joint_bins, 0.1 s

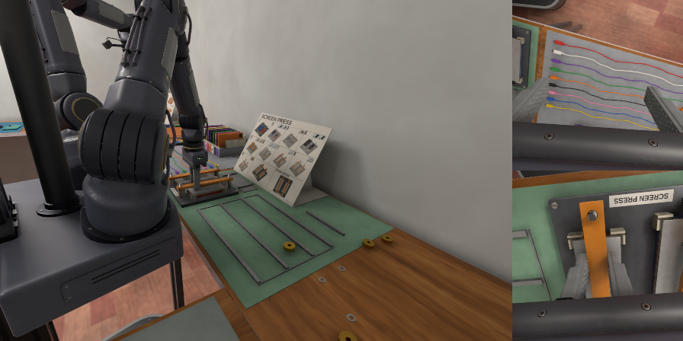R joints -57 59 -19 104 4 33 53, 344 84 58, 0 0 -100, 19 98 0, 21. L joints 15 -1 -16 85 -17 85 -32, 321 482 364, 0 0 -100, 0 100 0, 110. Torso joints 562. Base. Camera -60 -624 408, 66 66 -35, 72 -69 4

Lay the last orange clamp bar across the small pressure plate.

128 129 128 128 128 127 128 36 128 128 128 128 128 128 128 255 128 128 128 128
